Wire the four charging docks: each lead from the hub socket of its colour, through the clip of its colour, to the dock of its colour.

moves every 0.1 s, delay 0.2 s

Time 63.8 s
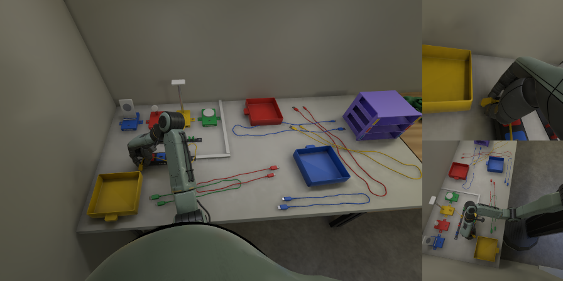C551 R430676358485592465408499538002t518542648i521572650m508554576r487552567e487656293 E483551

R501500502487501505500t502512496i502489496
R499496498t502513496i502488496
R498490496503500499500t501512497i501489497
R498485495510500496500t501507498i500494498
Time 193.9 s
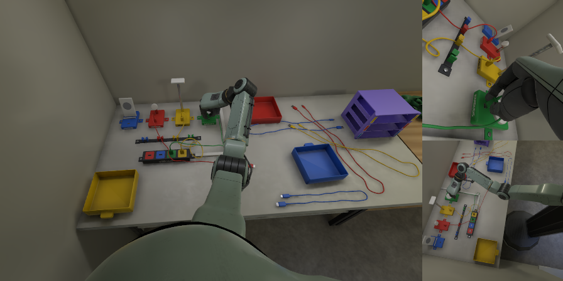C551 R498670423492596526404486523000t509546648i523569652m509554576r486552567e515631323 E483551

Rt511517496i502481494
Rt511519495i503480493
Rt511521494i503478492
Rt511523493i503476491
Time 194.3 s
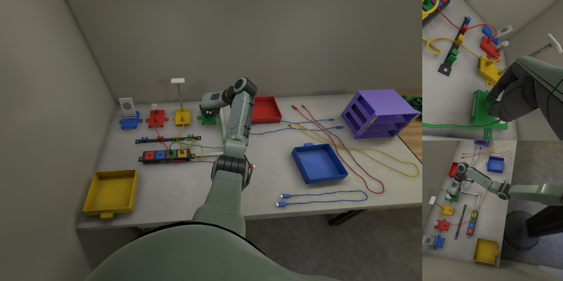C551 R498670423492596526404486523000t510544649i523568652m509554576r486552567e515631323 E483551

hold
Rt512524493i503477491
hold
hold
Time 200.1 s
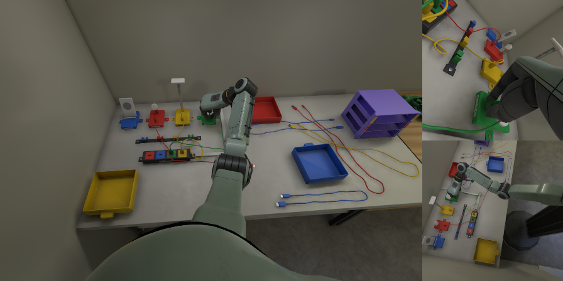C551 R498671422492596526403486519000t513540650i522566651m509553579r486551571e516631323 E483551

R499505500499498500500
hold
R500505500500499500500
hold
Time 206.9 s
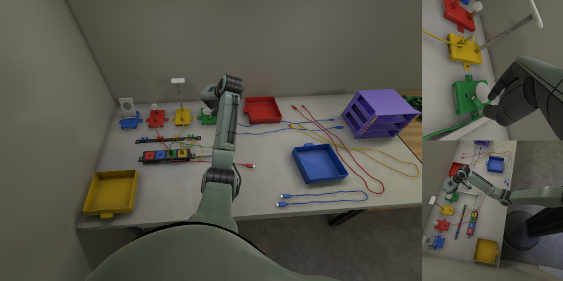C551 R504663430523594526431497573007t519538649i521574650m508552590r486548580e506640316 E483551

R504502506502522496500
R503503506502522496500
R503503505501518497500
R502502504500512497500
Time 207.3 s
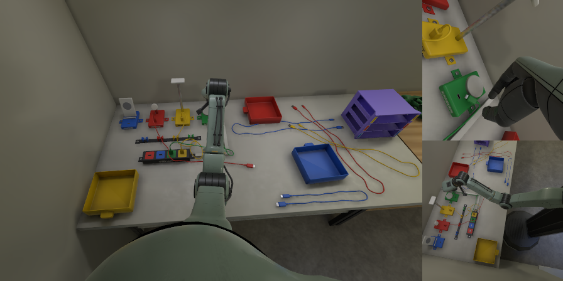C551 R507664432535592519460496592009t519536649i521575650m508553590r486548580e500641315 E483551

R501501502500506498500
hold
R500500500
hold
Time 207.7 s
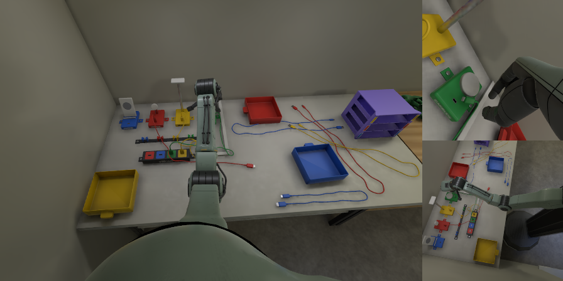C551 R508664433540591513475497597009t519536649i521575650m508553590r486548580e498640316 E483551

R500501500
R500504501500503500500
R500508501500507500500
R500512502500509500500
R500515503500511500500
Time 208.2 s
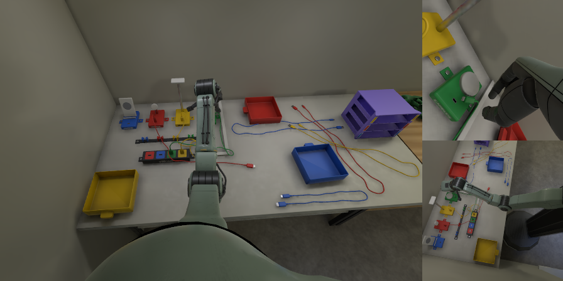C551 R508665433541591512479497598009t519536649i521575650m508553590r486548580e497640316 E483551

R500515502500508499500
R500513501501504499500
R500510500
R500506500
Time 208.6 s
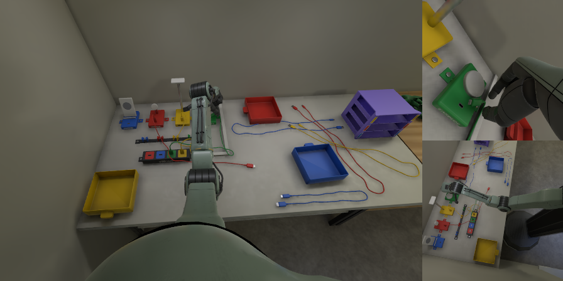C551 R508672434542590507492497600009t519536649i521575650m508553590r486548580e495639317 E483551

R500502500500500500500
hold
hold
Rt500505500i500498501
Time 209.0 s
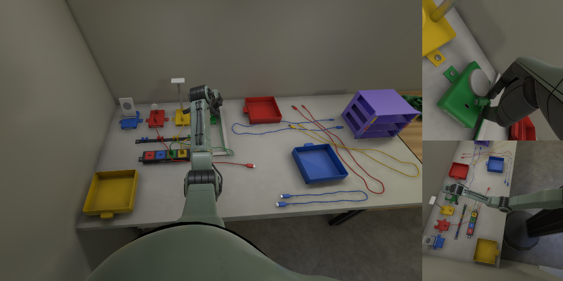C551 R508674434542590507492496600009t519536649i521575650m508553590r486548580e495640317 E483551

Rt500506500i500497501
Rt500506500i500495500
Rt500505500i501493500
Rt500505500i501494500
Rt500505500i501494500
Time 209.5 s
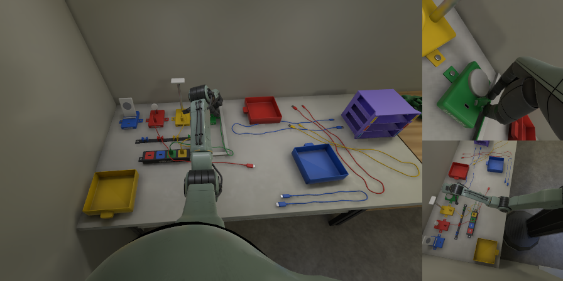C551 R508674434542590507492496600001t519542649i521572650m508553590r486548580e495640317 E483551

Rt500505500i501493500
Rt500505500i501494499
Rt500506500i501493499
Rt500508499
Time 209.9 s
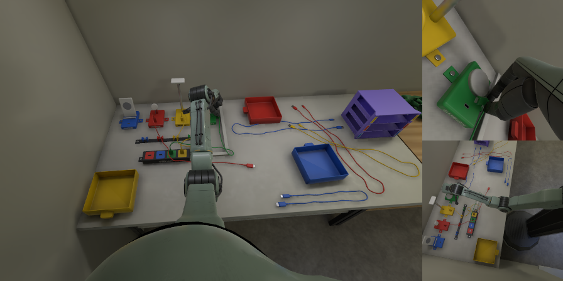C551 R508674434542590507492496600000t520546649i522566651m508553590r486548580e495640317 E483551

Rt500506499i500496499
Rt500510497i501493498m500500499r500500499
Rt500511496i501492497m500499496r500500496
hold
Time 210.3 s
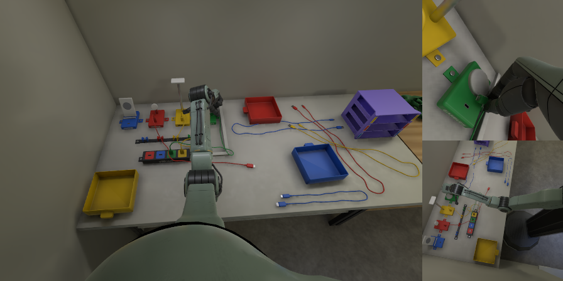C551 R508674434542590507492496600000t519547650i522565651m508553590r486548580e495640317 E483551

Rm500500496r500500496
Rm500500496r500500497
Rm500500496r500501497
Rm500500496
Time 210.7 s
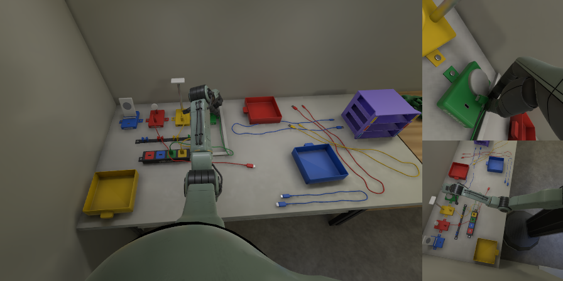C551 R508674434542590507492496600000t519549649i522565651m508552585r486548575e495640317 E483551

Rm500501497r500501498
R500498500r500501498
R500495500
R500490499
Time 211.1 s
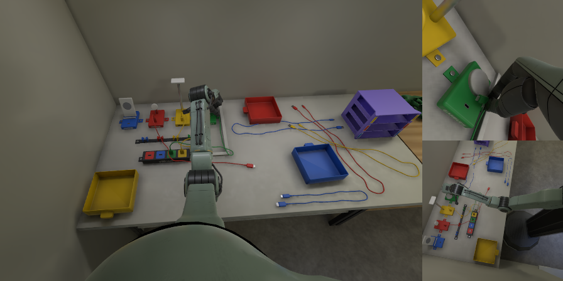C551 R508674434542590507492496600000t519549649i522565651m508553580r486549572e495640317 E483551

R500485497500499500500
R500481491500498499500
R500481484500496497500
R499482481500495497500i502490497
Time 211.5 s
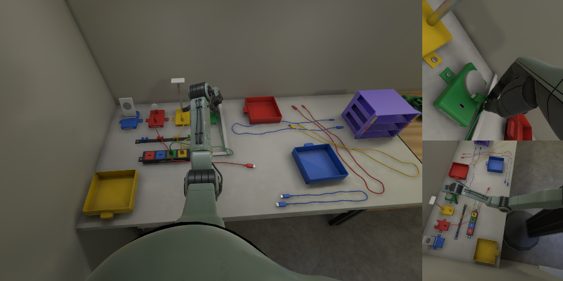C551 R508669433542590507491496600000t520549649i522565651m508553580r486550571e495640316 E483551

R500486483500496497500t501511497i502489497m500500499r500501499
R500491490500497498500t501512497i502488497m500501498r500501498
R500497496t501514496i502487496m500501497r500501498
R500499499499500500500i502487496r500501498
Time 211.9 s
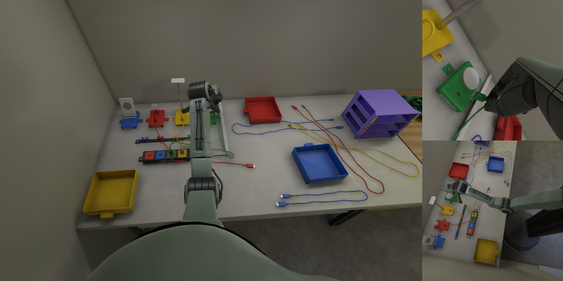C551 R508661426546588511485496599000t520548650i522564651m508553579r486551570e495644312 E483551

R500500500t501515495m500500498
hold
Rr500500499
hold
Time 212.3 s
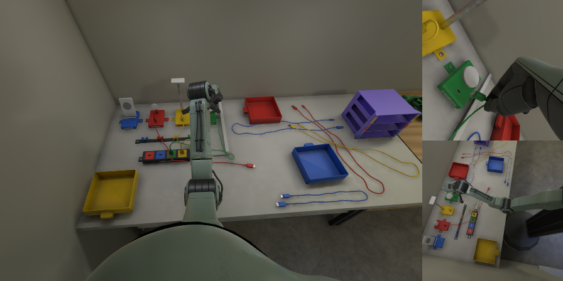C551 R508661425546588511484496599000t520549650i523563651m508554577r486552568e495644312 E483551

R500500495
R501499484i502487495
R502498472
R504498460t501516495i502486495
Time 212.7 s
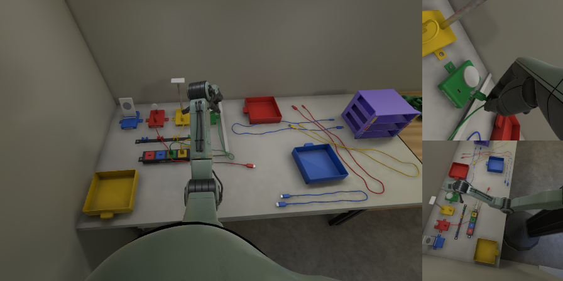C551 R508661423546588511484496599000t520549650i522563651m508554576r486552567e495646309 E483551

R505498452
R504497450
R503497450
R502499450499501499500
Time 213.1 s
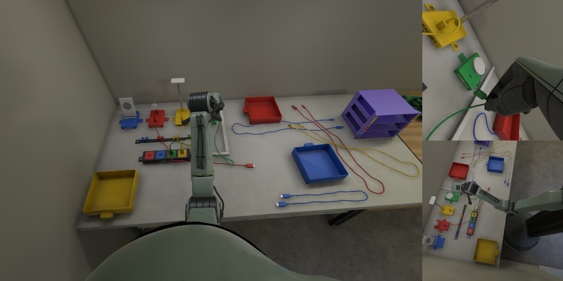C551 R510660405545588512484495599000t520550650i522564651m508554576r486552567e496656295 E483551

R499500451499502499500
R495501451499503499500
R491501451499504498500
R490502451498505498500
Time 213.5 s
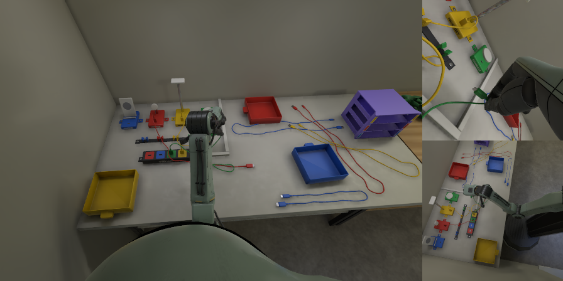C551 R510659383546588512485495599000t520550650i522564651m508554576r486552567e496663279 E483551

R488503453498505498500
R484504457499505498500
R477506463499505497500
R468509472499506496500
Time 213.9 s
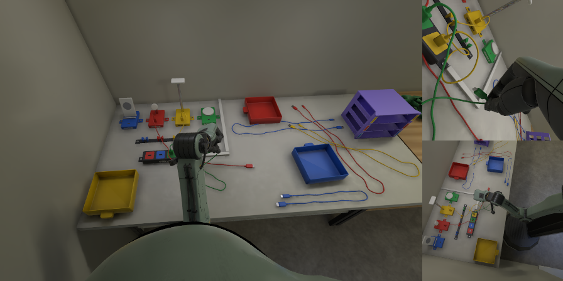C551 R505660362549587508491496599000t520550650i522564651m508554576r486552567e495668263 E483551

R461512479499507496500
R458513482499507496500
R459514484499506495500
R464516488500505496500
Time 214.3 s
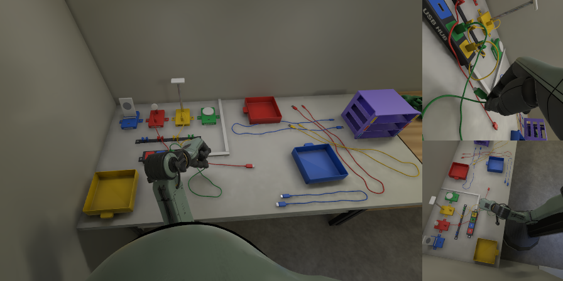C551 R491664349555584503500496600000t520550650i522564651m508554576r486552567e492668257 E483551

R469517492500504497500
R473518496500503497500
R478517498500502498500
R487515498500501499500
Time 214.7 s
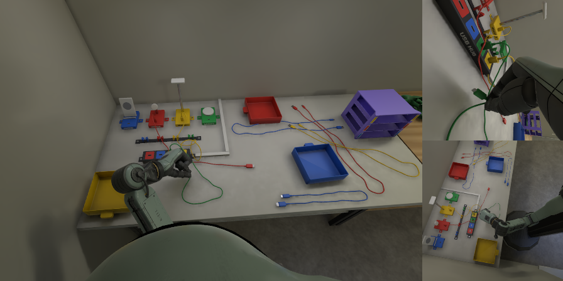C551 R476671344560580500507495600000t520550650i522564651m508554576r486552567e489668257 E483551

R494512499
R499509500500500500500
R500506500t501512496i502487496
Rt500508497i501491497
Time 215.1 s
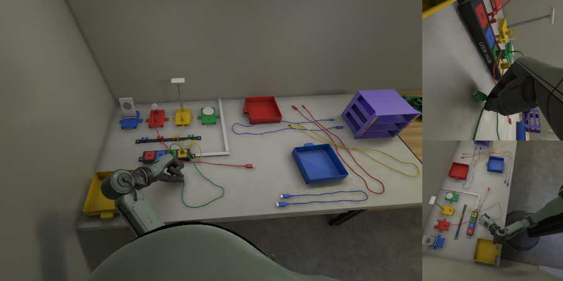C551 R471677344562579499508495600000t520550650i522564651m508554576r486552567e488668256 E483551

Rm500500501r500499502
Rt501510497i502490497m500500502
Rt501512496i502489496m500500501r500500501
Rt501511497i502490497
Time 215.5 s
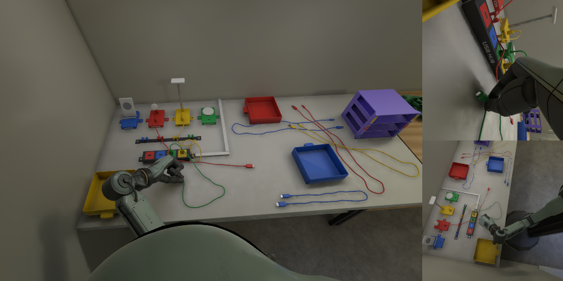C551 R471678344562579499508495600000t519549650i522564651m508554577r486551568e489668256 E483551

Rt500503498i500497499m500499503r500499503
Rt500492499i499508500m500498509r500499506
Rt500486499i498517501m500499510r500499506
Rt501487499i498519500m500500508r500499507
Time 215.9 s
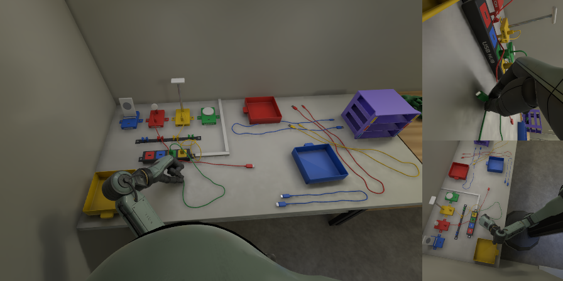C551 R471678344562579499508495600000t519548650i522563651m508553579r486550570e489668256 E483551

Rt501488499i499512498m500500503r500499506
Rt501492500i500501499m500500502r500499504
Rt501494500
hold
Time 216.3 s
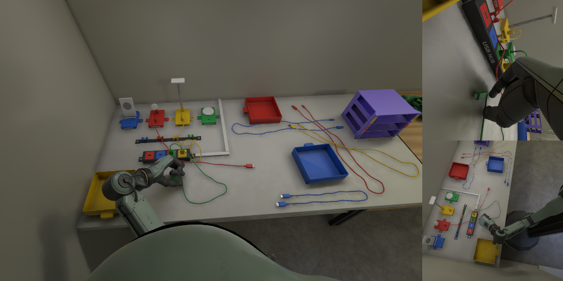C551 R471678344562579499508495600013t519534648i520581650m508552589r486549579e489668256 E483551

Rt501498500i500498500
hold
Rt502500501
R500500500t502501501
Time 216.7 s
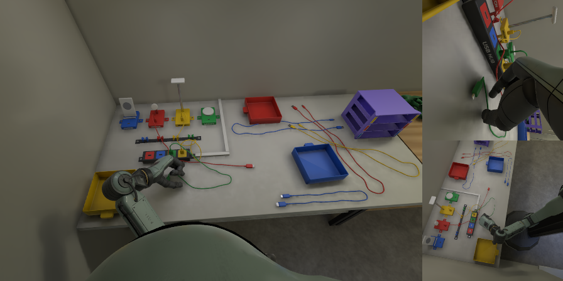C551 R471678344562579499508495600015t519531648i521578650m508552589r486549580e489668256 E483551

R500497500t502502501
R500493500t502502501
R500489500500499500500t500502500
R498488499500496501500t499502500
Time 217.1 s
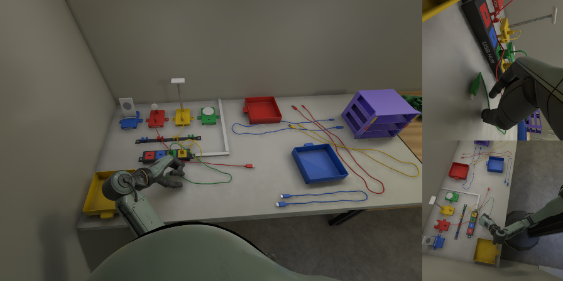C551 R471677344562579499508495600014t520532649i521578650m508552589r486549580e488668256 E483551

R496489496499490503500
R494490494499484504500
R492491494499481504500
R492492493498480505500
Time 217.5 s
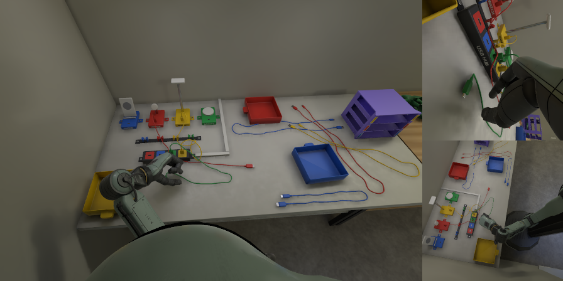C551 R469672343559580505497496600012t520534649i521578650m508552589r486549580e490668254 E483551

R492492494498479505500
R493493494498480505500
R495494495499484504500
R497496497499490503500
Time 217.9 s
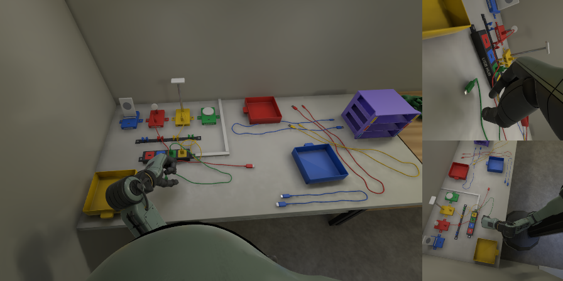C551 R465669341549585521466497594011t520534649i521578650m508552589r486549580e496669248 E483551

R498499499
R499500500500499501500
hold
hold
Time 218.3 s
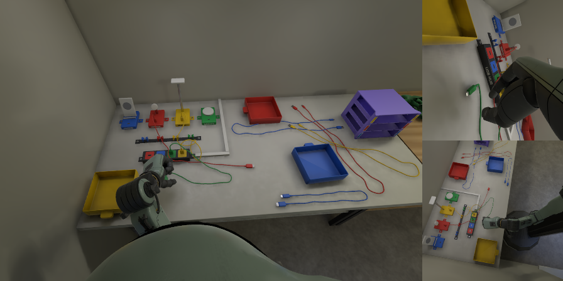C551 R463667340543586526454497589011t520534649i521578650m508552589r486549580e498669246 E483551

R500499500500495500500
R499499500500489500500
R498499500500483500500
R499499499500479500500
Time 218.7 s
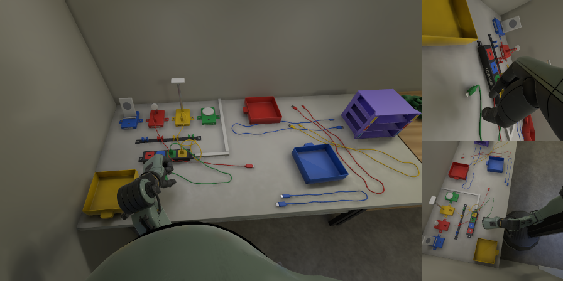C551 R463667340541587528449496586011t520534649i521578650m508552589r486549580e499669245 E483551

R499498499500478500500
R498499500500477500500
R498499500500477500500
R499499500500477500500
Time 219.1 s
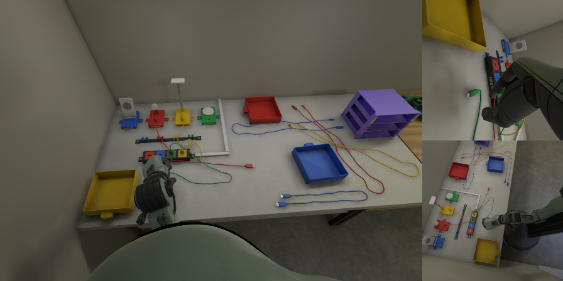C551 R462666340531586540424497565011t520534649i521578650m508552589r486549580e501669241 E483551

R499500501500477500500
R498500501500477501500
R498501501499477501500
R499501501499477500500
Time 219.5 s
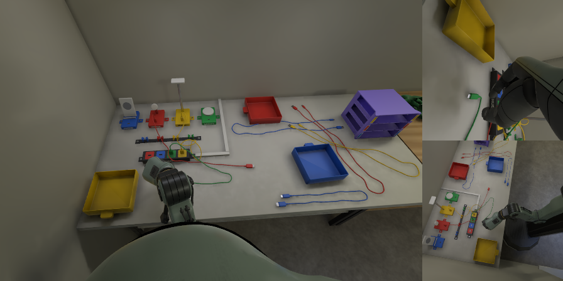C551 R460666341515586549406497534011t520534649i521578650m508552589r486549580e499669243 E483551

R499501502500477500500
R499501502500478500500
R498501501499478500500
R498501502499478500500
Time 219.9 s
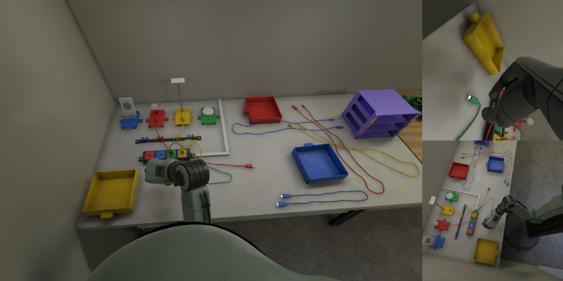C551 R459666341496586551400496499011t520534649i521578650m508552589r486549580e498669251 E483551

R499502502499482499500
R499501502499487499500
R499500501500493500500
hold
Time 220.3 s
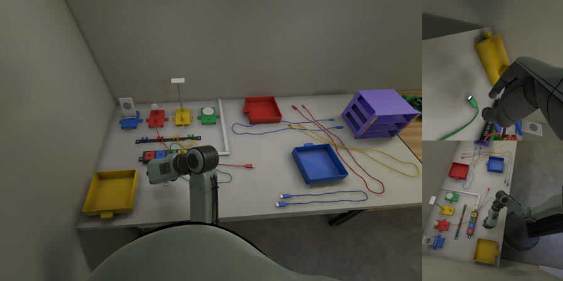C551 R458667341482586547405497469011t520534649i521578650m508552589r486549580e498668261 E483551

hold
R500503499503500501500
R500506499506500503500
R500508499511501505500
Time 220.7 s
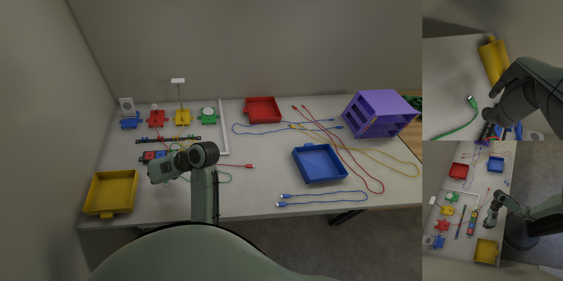C551 R457667342479586547406497465011t520534649i521578650m508552589r486549580e498668260 E483551

R500509499514501506500
R500510499515501506500
R500511499516502506500
R500512499515502505500
